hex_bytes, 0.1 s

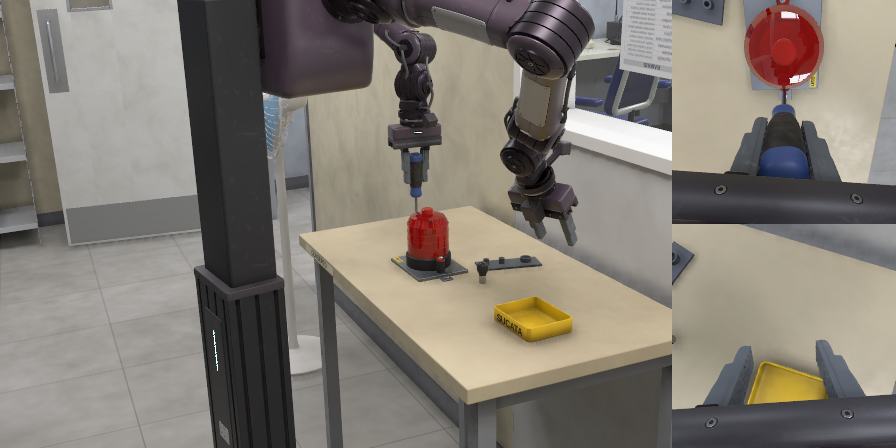R 381 531 1514, 36 86 35, 70 0 -72, 55. L 151 500 1865, 0 100 0, -97 0 -23, 29. Base. Camera 1476, -2 31 95, 100 5 0

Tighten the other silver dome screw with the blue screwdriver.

8008008008008008007EE80B8017FA7EF7FB55DFFF800800800
